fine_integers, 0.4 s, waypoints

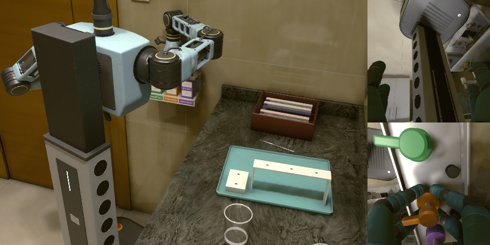R 487 61 941, 0 0 -100, 99 16 0, 4, tips 19 -11 130, 19 9 130, -19 11 130, -19 -9 129. L 156 229 784, -41 -39 -82, 54 -83 13, 112, tips 19 66 131, 19 -66 131, -19 -66 131, -19 66 131. Base. Camera -816 -959 1644, 69 51 -51, 60 -80 1
48698,6061,94136,-20359,-23884,-2,421,1875,-1127,12961,1857,914,12952,-1857,1067,12968,-1857,-864,12913,15557,22932,78400,26604,7329,-7536,11170,1857,6610,13104,1857,-6609,13104,-1857,-6608,13104,-1857,6614,13101,0,0,0

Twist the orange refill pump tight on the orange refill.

48684,6077,94170,-20673,-23606,13,0,1797,-140,12562,1857,-475,12275,-1857,-600,12180,-1857,402,12251,15539,22895,78409,26604,7327,-7530,11170,1857,6610,13104,1857,-6609,13104,-1857,-6608,13104,-1857,6613,13101,6,5,1
